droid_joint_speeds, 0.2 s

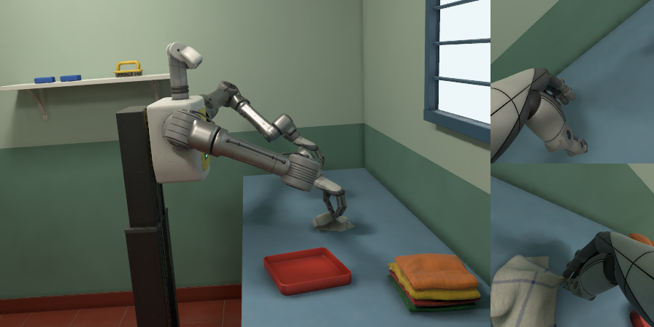R joints 66 21 -86 103 34 -102 125, 594 23 873, 1 0 -100, 87 -48 1, 0, tips 18 44 133, 25 59 135, 7 62 135, -11 56 132. L joints 51 95 -81 127 34 -40 75, 550 416 963, 0 0 -100, -100 4 0, 73, tips 11 -6 134, 25 -95 136, 7 -95 135, -11 -96 131. Torso joints 766. Base. Camera 312 -1725 1482, -2 98 -22, 100 1 -7

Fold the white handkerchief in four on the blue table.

[0.03, 0.03, 0.02, 0.05, 0.02, 0.00, -0.06, 1.00, 0.000, 0.000, 0.000, 0.000, 0.000, 0.000, 0.000, 0.000, 0.000, 0.000, 0.000, 0.000, 0.00, 0.00, 0.00, 0.00, 0.00, 0.00, 0.00, 0.29, 0.000, 0.000, 0.000, 0.000, 0.000, 0.000, 0.000, 0.000, 0.000, 0.000, 0.000, 0.000, 0.000, 0.000, 0.000, 0.00]
